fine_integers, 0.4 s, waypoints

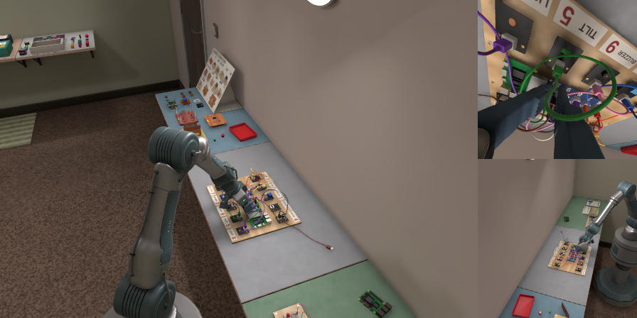R 589 193 44, 44 -4 -90, 18 98 4, 9. Base. Camera -148 -598 1063, 54 61 -58, 73 -68 -3
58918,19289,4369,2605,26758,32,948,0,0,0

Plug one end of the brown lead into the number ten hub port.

58732,19289,4265,2608,26751,36,694,-4,-16,-1
